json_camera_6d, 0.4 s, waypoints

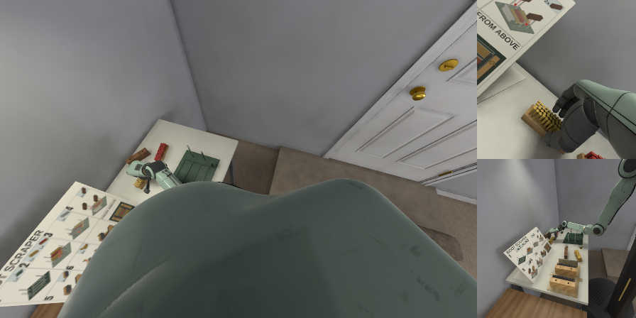R -543 97 900, -25 33 91, -93 -35 -12, 44, tips 20 24 148, 27 88 150, 5 87 150, -16 88 145. Base. Camera 890, 0 -46 -89
{"arm": {"position": [-0.543, 0.097, 0.900], "rotation": [-0.281, 0.874, -0.397, -0.927, -0.354, -0.123], "gripper": 0.044, "thumb": [0.020, 0.024, 0.148], "index": [0.027, 0.088, 0.150], "middle": [0.005, 0.087, 0.150], "ring": [-0.016, 0.088, 0.145]}, "base": [0.000, 0.000, 0.000]}

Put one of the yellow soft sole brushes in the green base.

{"arm": {"position": [-0.543, 0.099, 0.903], "rotation": [-0.281, 0.874, -0.397, -0.927, -0.354, -0.123], "gripper": 0.032, "thumb": [0.020, 0.030, 0.149], "index": [0.027, 0.082, 0.150], "middle": [0.005, 0.079, 0.150], "ring": [-0.016, 0.080, 0.145]}, "base": [0.000, 0.000, 0.000]}
